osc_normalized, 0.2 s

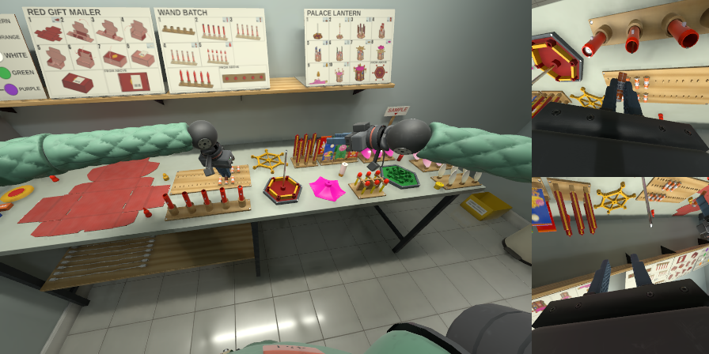R 648 -330 303, 78 46 -42, -51 86 0, 36. L 697 64 150, 22 -19 -96, 37 92 -10, 12. Base. Camera 143 -14 612, 74 -11 -67, -15 -99 0

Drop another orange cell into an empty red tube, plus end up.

[0.000, -0.004, -0.001, 0.000, 0.000, 0.000, 0.34, -0.183, 0.063, 0.100, -0.045, -0.301, -0.116, 1.00, 0.000, 0.000, 0.000]
